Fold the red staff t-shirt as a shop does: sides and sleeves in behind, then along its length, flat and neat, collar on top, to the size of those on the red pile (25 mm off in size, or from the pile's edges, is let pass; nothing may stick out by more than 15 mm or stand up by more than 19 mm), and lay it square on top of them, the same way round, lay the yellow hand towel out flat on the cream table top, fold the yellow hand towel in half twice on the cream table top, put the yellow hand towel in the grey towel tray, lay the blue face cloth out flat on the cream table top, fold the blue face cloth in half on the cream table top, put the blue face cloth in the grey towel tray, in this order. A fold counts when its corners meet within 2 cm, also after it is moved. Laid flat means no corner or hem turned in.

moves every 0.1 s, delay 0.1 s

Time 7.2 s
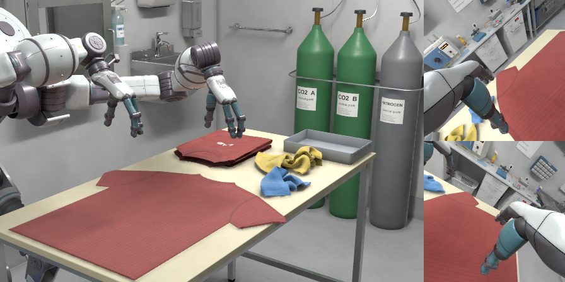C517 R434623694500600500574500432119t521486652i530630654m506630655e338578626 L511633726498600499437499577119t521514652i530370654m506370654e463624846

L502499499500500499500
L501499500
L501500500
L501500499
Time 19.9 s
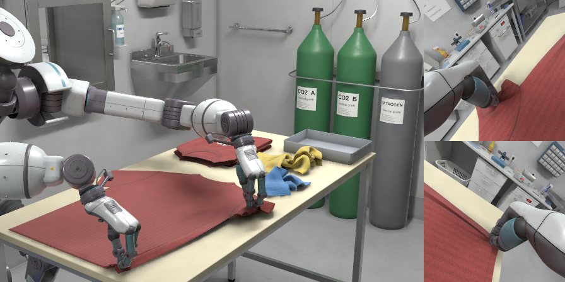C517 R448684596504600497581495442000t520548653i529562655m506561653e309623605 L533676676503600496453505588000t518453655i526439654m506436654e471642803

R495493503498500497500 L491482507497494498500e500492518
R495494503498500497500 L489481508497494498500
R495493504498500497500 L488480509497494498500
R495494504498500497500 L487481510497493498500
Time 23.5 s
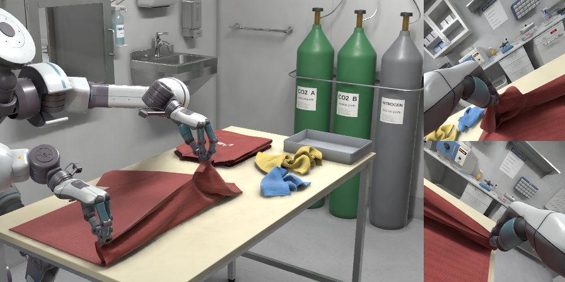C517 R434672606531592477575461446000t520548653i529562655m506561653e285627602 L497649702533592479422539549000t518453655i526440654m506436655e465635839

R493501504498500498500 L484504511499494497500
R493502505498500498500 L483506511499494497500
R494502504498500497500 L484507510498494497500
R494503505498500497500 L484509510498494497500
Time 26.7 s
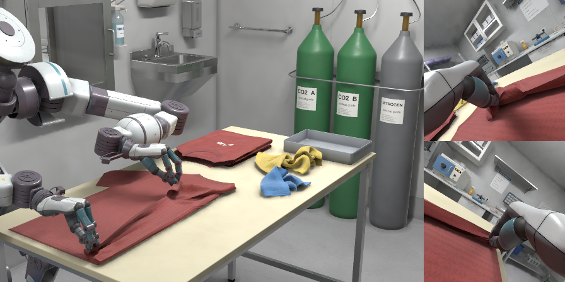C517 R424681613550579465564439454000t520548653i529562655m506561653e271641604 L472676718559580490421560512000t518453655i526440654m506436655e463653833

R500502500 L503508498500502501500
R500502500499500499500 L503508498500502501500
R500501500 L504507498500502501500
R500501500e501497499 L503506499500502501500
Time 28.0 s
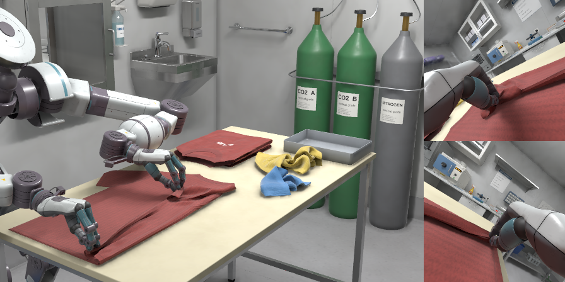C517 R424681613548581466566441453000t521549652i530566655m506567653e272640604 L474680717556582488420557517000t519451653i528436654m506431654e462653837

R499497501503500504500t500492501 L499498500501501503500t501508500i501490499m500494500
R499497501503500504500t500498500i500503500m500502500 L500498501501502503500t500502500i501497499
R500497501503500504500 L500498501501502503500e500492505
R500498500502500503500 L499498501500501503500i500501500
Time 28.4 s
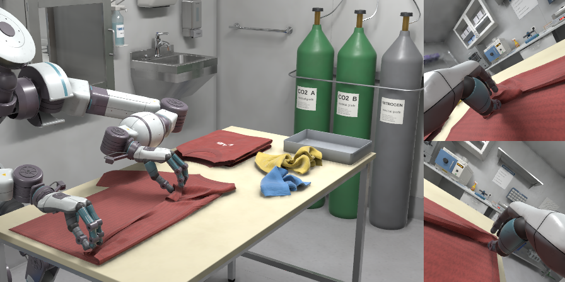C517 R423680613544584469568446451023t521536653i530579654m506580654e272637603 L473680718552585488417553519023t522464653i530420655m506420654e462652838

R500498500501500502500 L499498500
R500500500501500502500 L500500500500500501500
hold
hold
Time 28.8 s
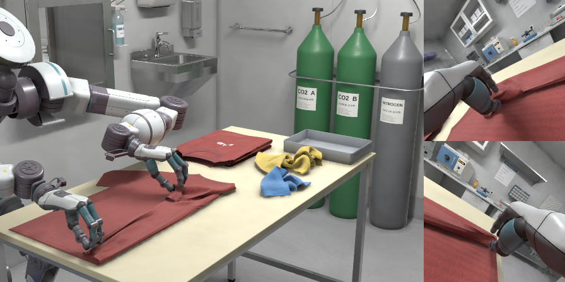C517 R423680614540587471571450450022t521537653i530580654m506580654e273635603 L473679718549586488416550520022t522463653i530421655m506420654e462650839

hold
hold
hold
hold
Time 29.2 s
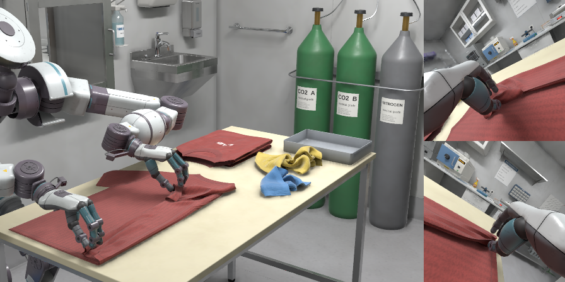C517 R423680614540587471571450449022t521537653i530580654m506580654e273635603 L473679718549586488416550520022t522463653i530421655m506420654e462650839

hold
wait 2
R500500500501500501500 L500500500501500502500
R500500500503500503500 L500500500501500505500
R499501500505500507500 L499500499502500508500
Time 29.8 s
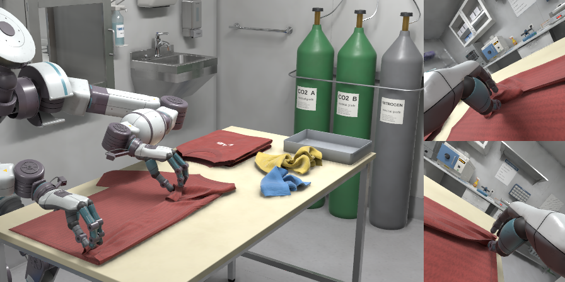C517 R423680614539588473572453449022t521537653i530580654m506580654e274634603 L473679718546588488414547521022t522463653i530421655m506420654e462650839

R499502500506500509500 L499501499503500511500
R499501499507501511500 L499502499504500514500
R498501500509501512500e511481498 L500501499504500515500
R498501501509500512500 L499501499503501514500e502491498
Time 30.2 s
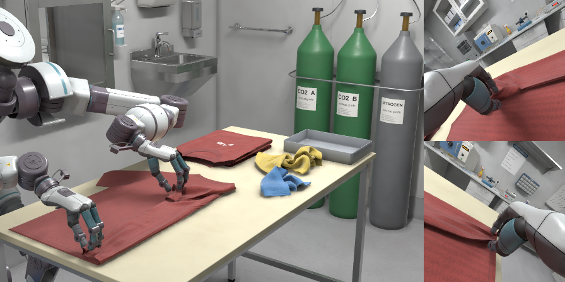C517 R422681614526595481577467445022t521537653i530580654m506580654e276631602 L472680718531595493408532522022t522463653i530421655m506420654e463648838

R497502501508500512500 L498501499503501514500
R497501501507500510500 L496501499503500512500
R497500503506500508500 L496501499503500509500
R495500503504500506500 L494500499502500506500
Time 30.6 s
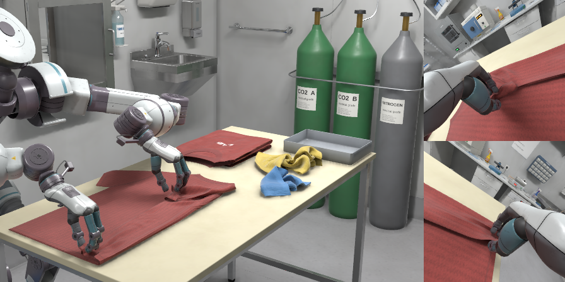C517 R420682615510599493580488442023t521537653i530580654m506580654e281624602 L470681717511599498404511524022t522463653i530421655m506420654e464646837

R493499505503500504500 L492499500501500505500
R491499506502500503500 L488499501501500504500
R490500507502500503500 L486500501501501503500
R489500508502500503500 L485500501501501503500
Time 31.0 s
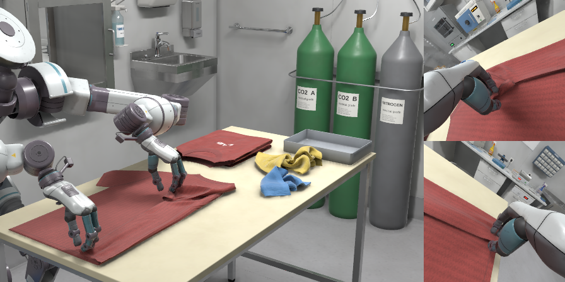C517 R416682618505600496581494442023t521537653i530580654m506580654e281623602 L465681718505600499403506524022t522463653i530421655m506420654e464646836

R489500508502500503500 L485500502501501503500
R489500508502500502500e494496500 L485500502501501503500
R490501508502500502500e494496500 L487500502
R492500506e495498500 L490500502500501502500
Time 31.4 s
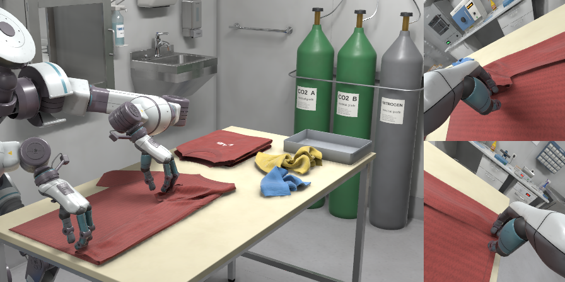C517 R411682621501600499581498441023t521537653i530580654m506580654e279622602 L459681718501600500403501526022t522463653i530421655m506420654e464647835

R494499505e496499500 L493500501500502502500
R495497504 L497497501501502501500
R496492502 L500492501501503501500
R497486501 L501487502500504501500
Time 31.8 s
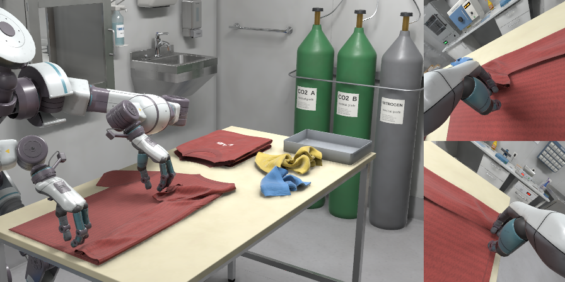C517 R409681623501600500581499441023t521537653i530580654m506580654e277621602 L456680719500600500404500529022t522463653i530421655m506420654e464647835

R497481502 L501482503500504500500e500489506
R498476503 L502477503500504500500e501486506
R498474502 L502474503500505500500
R498473502 L502474503500505500500
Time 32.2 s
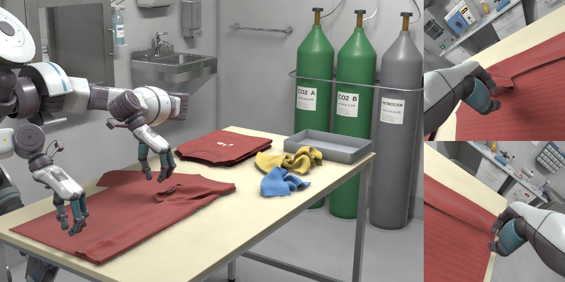C517 R408672624501600500581499441023t521537653i530580654m506580654e276618602 L457672720499600501406499535022t522463653i530421655m506420654e465642837

R498473502e500486501 L502474503500505500500
R499475501 L502476503500505500500
R499478501 L502480503500504500500
R499485500 L502486502500503500500
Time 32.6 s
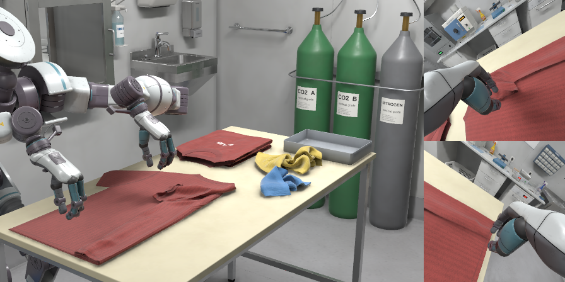C517 R407660625501600500581499441023t521537653i530580654m506580654e275612602 L458660722500600500409500542022t522463653i530421655m506420654e465637840

R500490500 L501490501
hold
R500499500
hold
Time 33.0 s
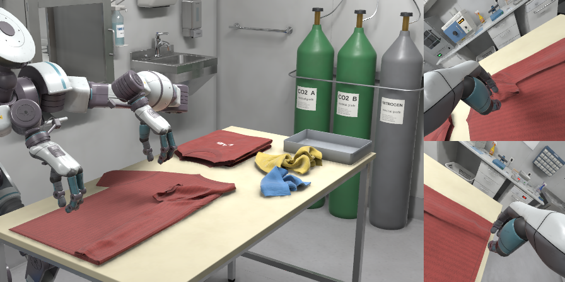C517 R407657625501600500581499441023t521537653i530580654m506580654e275611603 L458657722500600500410500543022t522463653i530421655m506420654e465636840

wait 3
R500501500 Le500496503
Re500495501 Le499494504
Re499492501 L500501500e498494505
R500500500e499492501 Le497493504
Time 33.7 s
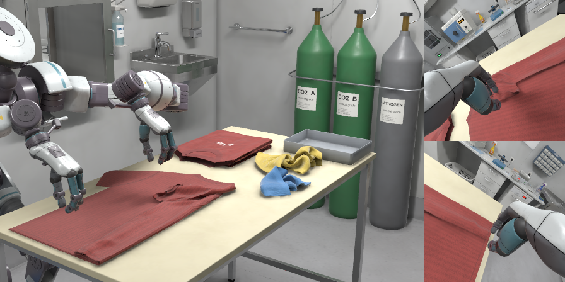C517 R407658625500600500581500441023t521537653i530580654m506580654e275611603 L458657722500600500410500543022t522463653i530421655m506420654e464634840

Re500493501 Le497493504
Re500492501 Le497491505
Re499491501 Le496490505
R500501500e499490502 Le496489505
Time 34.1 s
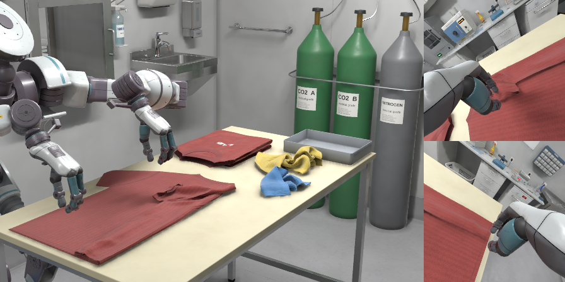C517 R407657625500600500581499441023t521537653i530580654m506580654e275607603 L458657722500600501410500543022t522463653i530421655m506420654e463631842

Re499489502 Le497487506
Re499489502 Le497487506
Re499488502 Le496487505
Re500487502 Le495486505
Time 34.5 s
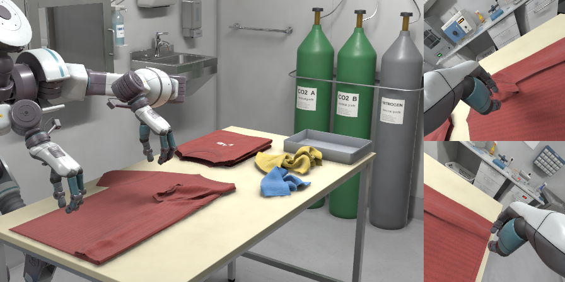C517 R407658625500600500581500441023t521537653i530580654m506580654e274602604 L458658722500600501410499543022t522463653i530421655m506420654e462626844

Re500487502 Le495485505
Re500486502 Le496485505
R499502500e500486502 Le496485505
Re500487502 Le496484505
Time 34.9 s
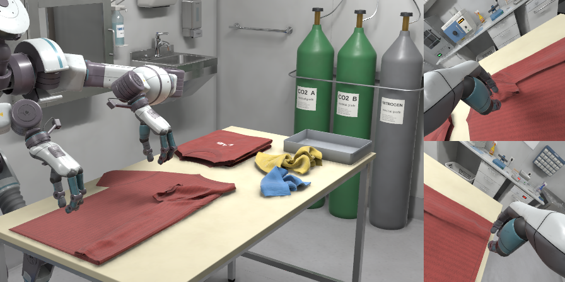C517 R407657625500600500581500441023t521537653i530580654m506580654e274596605 L458657722500600501410500543022t522463653i530421655m506420654e460619845

Re501486502 Le496484504
Re501486502 Le496484504
Re501486502 Le496484504
Re501486503 Le496485504
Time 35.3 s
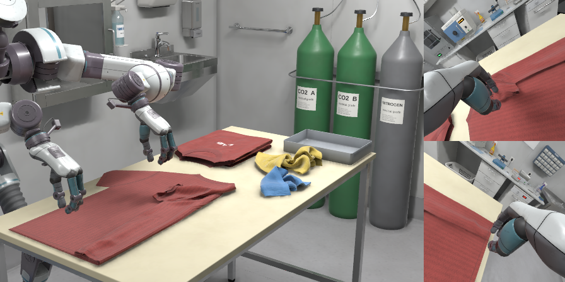C517 R407658625500600500581500441023t521537653i530580654m506580654e274590606 L458658722500600501410500543022t522463653i530421655m506420654e458612846

Re502487503 Le496486503
Re502487503 Le496486503
R500500500e501488502 Le497487502
Re501489502 L500499500e497488502
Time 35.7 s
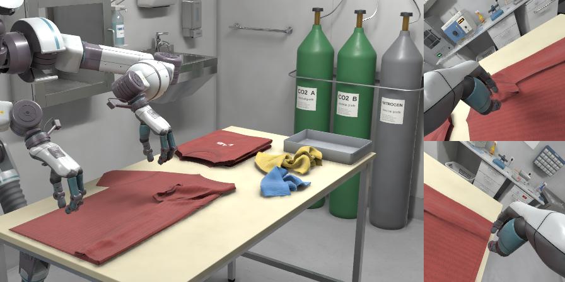C517 R407658625500600500581500441023t521537653i530580654m506580654e275584607 L458658722500600501410499543022t522463653i530421655m506420654e456606847

Re501491502 L499499500e497490502
R500497500e501491502 L500498500499500500500e497490502
R500499500e501493502 Le498492502
Re502495502 L500499500
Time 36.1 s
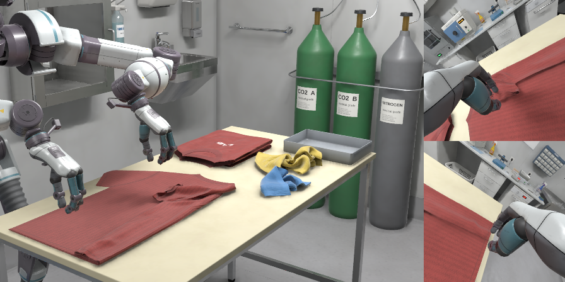C517 R407658625500600500581500441023t521537653i530580654m506580654e275580608 L458657722500600500410500543022t522463653i530421655m506420654e455601848

R500498500
hold
hold
hold
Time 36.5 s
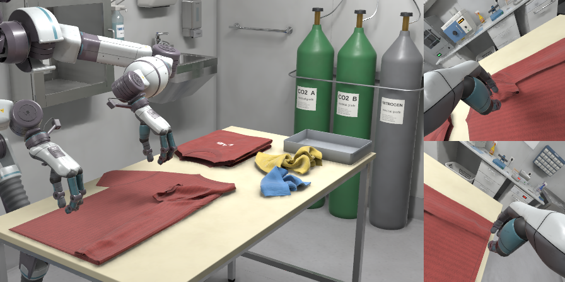C517 R406658625500600500581500441023t521537653i530580654m506580654e276579608 L458658722500600500410500543022t522463653i530421655m506420654e455600848

hold
hold
B497499503
B486495511
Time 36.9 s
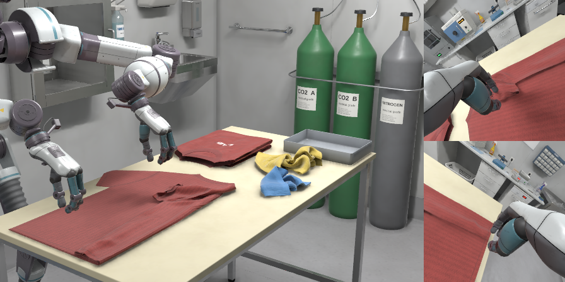C517 R407657625501600500581500441023t521537653i530580654m506580654e275579608 L458657722500600500410500543022t522463653i530421655m506420654e455600848

B470490523
B459487533
B456486535
B461487530
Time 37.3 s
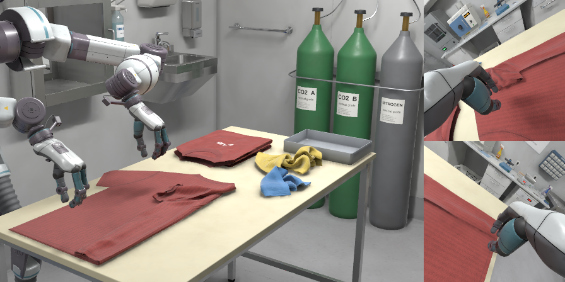C517 R405657639500600500585500448023t521537653i530580654m506580654e276579612 L449657740499600500407499537022t522463653i530421655m506420654e440600862

B474491520
hold
hold
hold
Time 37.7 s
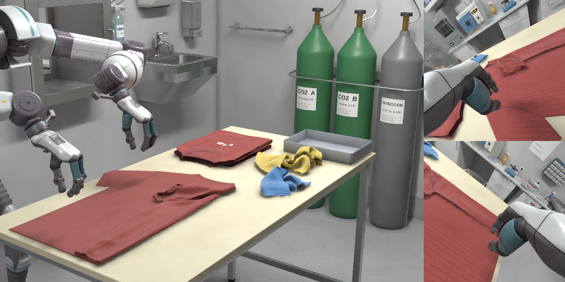C517 R402657649501600500588499452023t521537653i530580654m506580654e275578616 L441657751500600499405500532022t522463653i530421655m506420654e422599877

hold
hold
hold
hold
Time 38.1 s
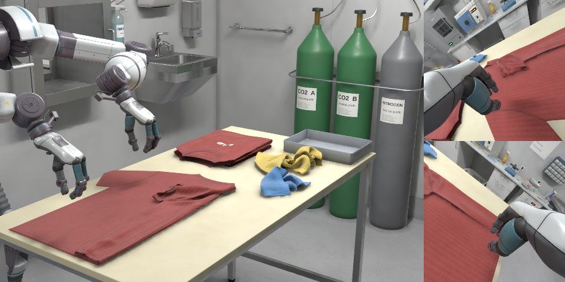C517 R403657648501600500588499452023t521537653i530580654m506580654e275578616 L442657751500600500405500532022t522463653i530421655m506420654e424599875

hold
hold
hold
L501500499500499500500t500503500i500497500m500498500
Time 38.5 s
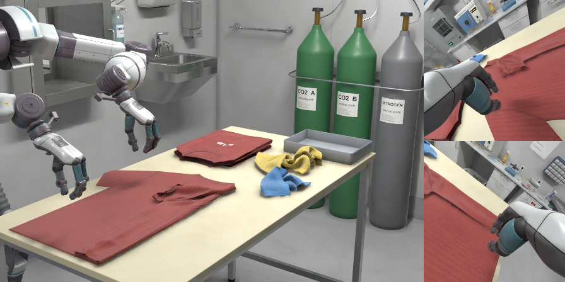C517 R403657648500600500588500452023t521537653i530580654m506580654e275578616 L442658751500600500405500532022t522463653i530421655m506420654e423599876

L504501497500497500500t500506500i500494500m500494500
L508503494500494500500t500509500i500492500m500492500
L512504492500492500500i500494500
L515505490500490500500
